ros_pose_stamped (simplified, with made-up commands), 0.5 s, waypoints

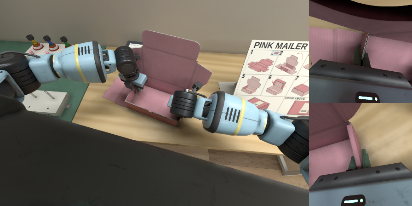R 483 -27 21, 50 -8 -86, -19 -98 -1, 11. L 526 203 21, 19 -4 -98, -20 -98 0, 2. Base. Head 16 58. Camera 164 18 527, 51 14 -85, 27 -96 0
right_pose: {position: {x: 0.4830, y: -0.0271, z: 0.0208}, orientation: {x: 0.961, y: -0.092, z: 0.261, w: 0.018}}
right_gripper: {position: 0.0105}
left_pose: {position: {x: 0.5262, y: 0.2032, z: 0.0211}, orientation: {x: 0.990, y: -0.098, z: 0.098, w: 0.010}}
left_gripper: {position: 0.0023}
base: {forward: 0.0000, left: 0.0000, turn_left: 0.000}
head: {pan: 0.271, tilt: 1.014}

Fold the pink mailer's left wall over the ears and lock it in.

right_pose: {position: {x: 0.4852, y: -0.0292, z: 0.0031}, orientation: {x: 0.956, y: -0.091, z: 0.276, w: 0.026}}
right_gripper: {position: 0.0090}
left_pose: {position: {x: 0.5260, y: 0.2023, z: 0.0394}, orientation: {x: 0.991, y: -0.099, z: 0.091, w: 0.009}}
left_gripper: {position: 0.0163}
